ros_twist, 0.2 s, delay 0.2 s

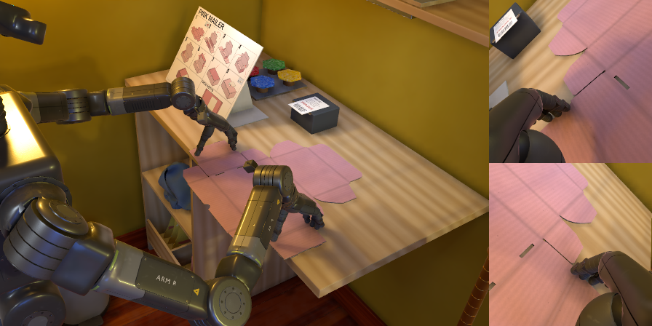R 584 -142 919, -6 -1 -100, 100 7 -6, 96, tips 15 -12 123, 21 106 124, 4 108 125, -13 107 122, -28 104 102. L 601 259 919, -6 1 -100, -99 14 6, 96, tips 15 12 123, 21 -106 124, 4 -107 125, -13 -107 122, -28 -104 102. Base. Camera -66 -849 1797, 47 67 -58, 83 -55 4

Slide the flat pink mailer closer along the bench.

right_twist: {linear: {x: -0.002, y: 0.000, z: 0.000}, angular: {x: 0.00, y: 0.00, z: 0.00}}
right_gripper: {position: 0.096}
right_thumb: {thumb_x: 0.000, thumb_y: 0.000, thumb_z: 0.000}
right_index: {index_x: 0.000, index_y: 0.000, index_z: 0.000}
right_middle: {middle_x: 0.000, middle_y: 0.000, middle_z: 0.000}
right_ring: {ring_x: 0.000, ring_y: 0.000, ring_z: 0.000}
right_little: {little_x: 0.000, little_y: 0.000, little_z: 0.000}
left_twist: {linear: {x: -0.003, y: -0.002, z: 0.001}, angular: {x: 0.00, y: 0.00, z: 0.00}}
left_gripper: {position: 0.096}
left_thumb: {thumb_x: 0.000, thumb_y: 0.000, thumb_z: 0.000}
left_index: {index_x: 0.000, index_y: 0.000, index_z: 0.000}
left_middle: {middle_x: 0.002, middle_y: 0.009, middle_z: 0.003}
left_ring: {ring_x: 0.000, ring_y: 0.000, ring_z: 0.000}
left_little: {little_x: 0.000, little_y: 0.000, little_z: 0.000}
cmd_vel: {linear: {x: 0.000, y: 0.000}, angular: {z: 0.00}}
